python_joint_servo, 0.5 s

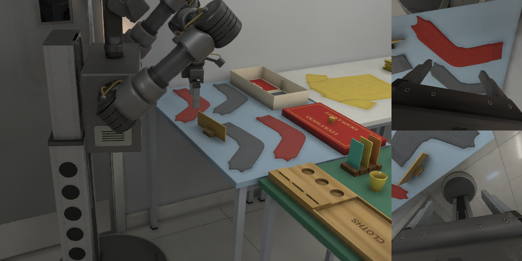R joints 133 9 -85 126 -69 40 -143, 315 -37 227, 0 0 -100, 0 -100 0, 110. L joints 143 -10 115 129 46 32 151, 362 439 176, 0 0 -100, 0 100 0, 110. Torso joints 593. Base. Camera 155 -1528 822, 10 90 -43, 99 -10 3
right.servo_j([2.320, 0.150, -1.491, 2.206, -1.210, 0.691, -2.494])
right.gripper.move(0.110)
left.servo_j([2.491, -0.182, 2.014, 2.246, 0.801, 0.559, 2.632])
left.gripper.move(0.110)
torso.move(0.593)
base.move(0.000, 0.000, 0.000)

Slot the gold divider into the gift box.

right.servo_j([2.320, 0.150, -1.490, 2.209, -1.210, 0.691, -2.491])
left.servo_j([2.491, -0.181, 2.014, 2.245, 0.801, 0.559, 2.632])
base.move(-0.044, 0.006, -0.293)
